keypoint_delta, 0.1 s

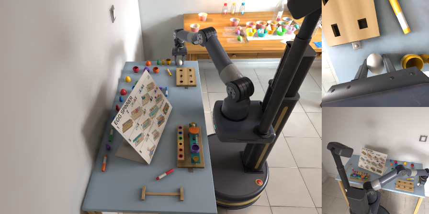R 100 940 1436, 1 98 -18, -100 0 -4, 42. Base. Camera 957, -3 70 71, 100 5 0

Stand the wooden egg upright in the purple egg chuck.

R495477487502498502522502501 B500500500
